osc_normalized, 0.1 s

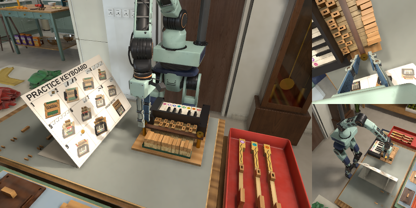R 568 41 105, 3 0 -100, 100 -4 3, 34. Base. Camera 1144 308 579, -79 -30 -54, -35 94 0

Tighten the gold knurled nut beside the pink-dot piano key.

[-0.004, 0.000, -0.005, -0.015, -0.006, 0.337, 0.51, 0.000, 0.000, 0.000]
